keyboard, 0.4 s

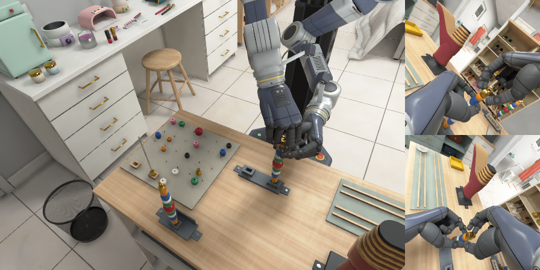R 146 457 420, -1 100 0, 28 0 -96, 22, tips 15 28 124, 24 65 125, 6 65 125, -10 40 66, -21 39 60. L 151 496 421, -93 18 -32, -32 0 95, 5, tips 16 -33 124, 15 -62 125, 7 -45 63, -10 -43 56, -22 -41 51. Base. Camera 652, -7 71 70, 100 9 0

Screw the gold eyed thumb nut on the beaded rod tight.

R> q41 x1 thumb 1 1 0 index 0 -2 0 middle 0 -1 0 L> x5
